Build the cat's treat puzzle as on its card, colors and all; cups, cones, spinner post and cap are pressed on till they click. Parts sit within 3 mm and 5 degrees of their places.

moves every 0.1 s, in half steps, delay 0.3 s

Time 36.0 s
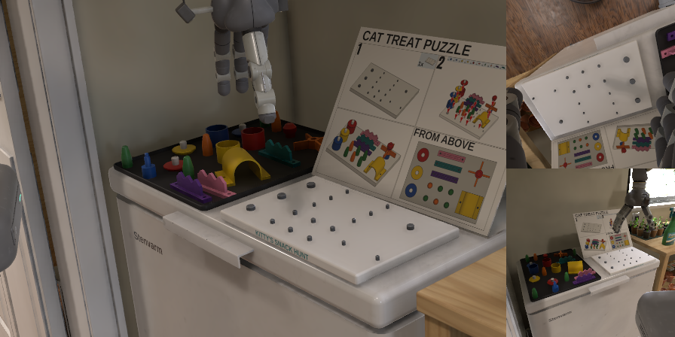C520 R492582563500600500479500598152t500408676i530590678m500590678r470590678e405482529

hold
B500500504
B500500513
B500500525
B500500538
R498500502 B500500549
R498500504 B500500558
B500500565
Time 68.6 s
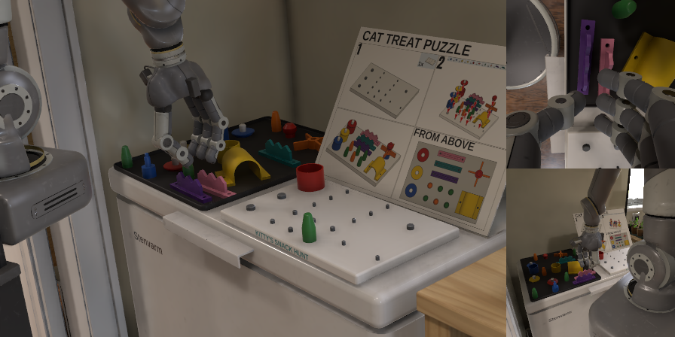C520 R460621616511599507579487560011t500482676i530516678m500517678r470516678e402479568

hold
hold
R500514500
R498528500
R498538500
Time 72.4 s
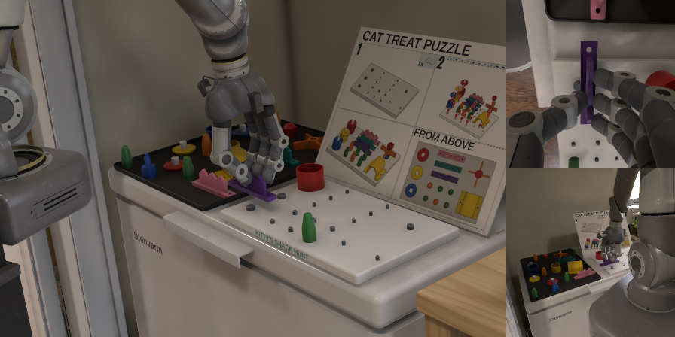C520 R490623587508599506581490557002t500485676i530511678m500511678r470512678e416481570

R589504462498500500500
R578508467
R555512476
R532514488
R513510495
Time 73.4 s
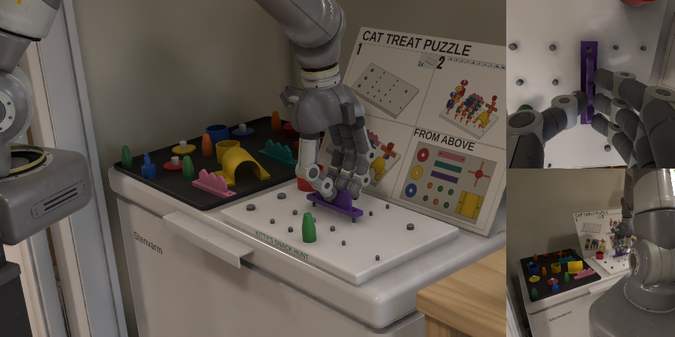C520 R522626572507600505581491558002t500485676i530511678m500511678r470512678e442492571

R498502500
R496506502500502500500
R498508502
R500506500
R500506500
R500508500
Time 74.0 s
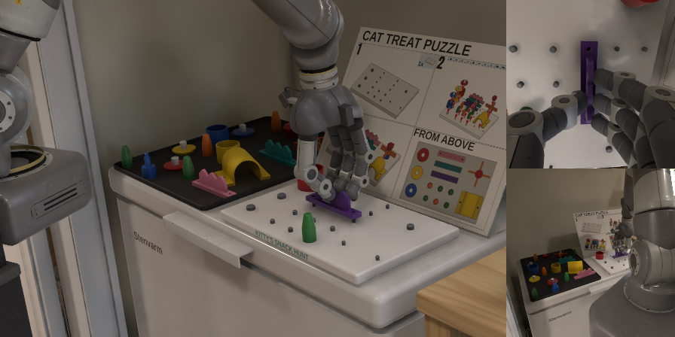C520 R521627573507600505582491557002t500485676i530511678m500511678r470512678e442492571

R498508500
R498506500
R500504500
R500504500
hold
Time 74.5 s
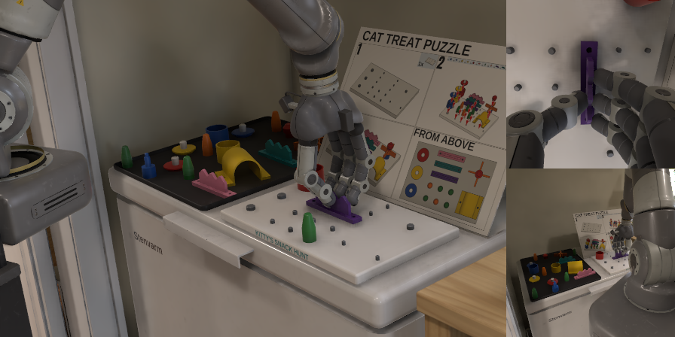C520 R521629573507600505582491557002t500485676i530511678m500511678r470512678e443493572

hold
Rt500503499i500499500m500499500r500499500
Rt500499500i500499500m500499500r500499500
Rt500498500i500502500m500502500r500502500
R502502500t500497500i500503500m500503500r500503500
Rt500497500i500504500m500504500r500504500
Rm500502500
R500498500i500503500m500501500
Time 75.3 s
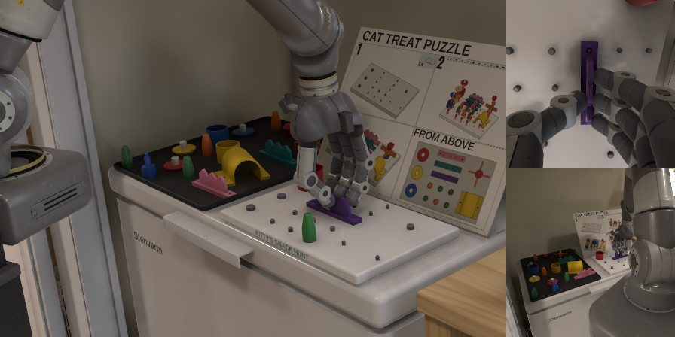C520 R521630573507600505582491557005t500484676i530512678m500512678r470513678e444493572

Rm500501500
hold
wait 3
R498484504
R497468512t500498500i500502500m500502500r500502500
R490462535498500502500
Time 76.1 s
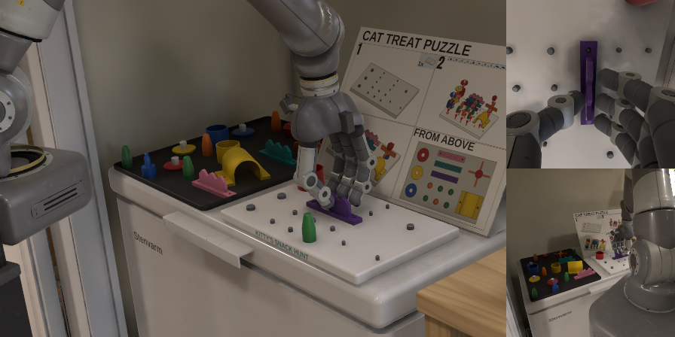C520 R521630573507600505582491557011t500481676i530516679m500516678r470516678e444493572

R485466561m500502500
R480478582498500504500
R475490594
R477496598
R477498598498498502500
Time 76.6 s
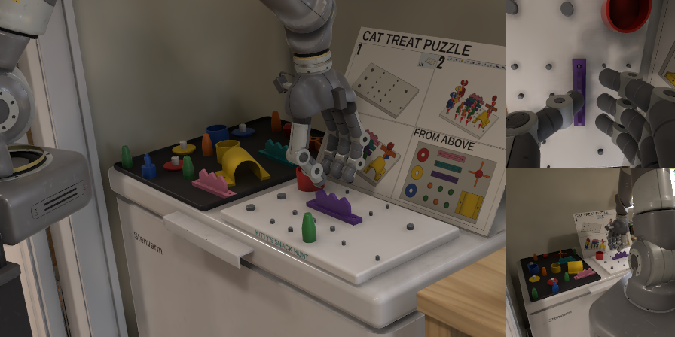C520 R519621582506600504582492557014t500480676i530518679m500518678r470518678e438491574

R475500598498498504500
R475500598500500504500
R477500596
R477500596500500502500
R475500598
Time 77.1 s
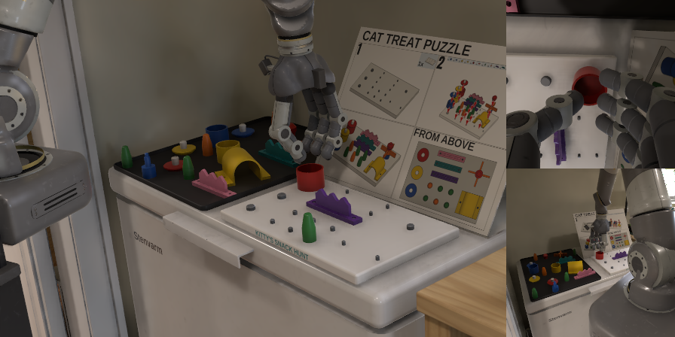C520 R512621609504600502582496557015t500480676i530518679m500518678r470518678e435491584

R475500598498500502500
R475500598498500504500
R477500596
R480502586
R482504572500500502500
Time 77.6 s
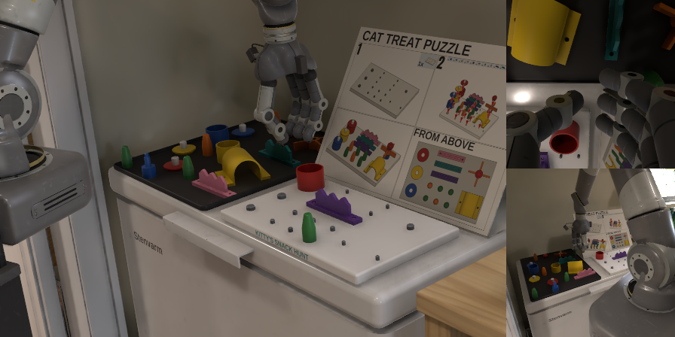C520 R505621636502600501582498557015t500480676i530518679m500518678r470518678e434494595

R486506553
R492506533
R496504514
hold
hold
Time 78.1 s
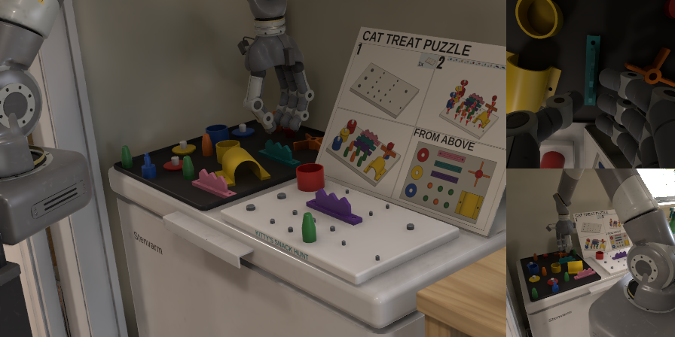C520 R500622656500600500582500557015t500480676i530518679m500518678r470518678e434499605

R500498500
hold
hold
R498514502
R496528502
R498540502
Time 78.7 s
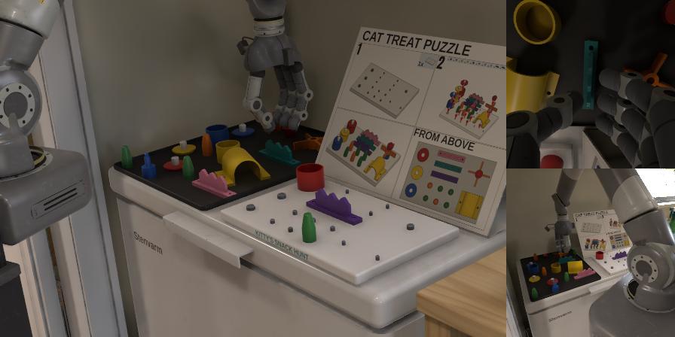C520 R500622657500600500582500557015t500480676i530518679m500518678r470518678e434500606

R498544500
R498538500
R500524500
R500512498
R500504498
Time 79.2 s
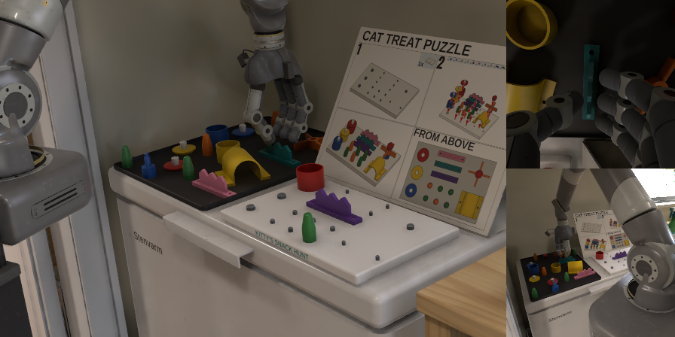C520 R500630657500600500582500557015t500480676i530518679m500518678r470518678e436503609

hold
Rt500506500i500495500m500496500r500495500
Ri500494500m500495500r500494500
R500500500t500506500i500494500m500495500r500494500
Rt500506499i500494499m500495500r500494499
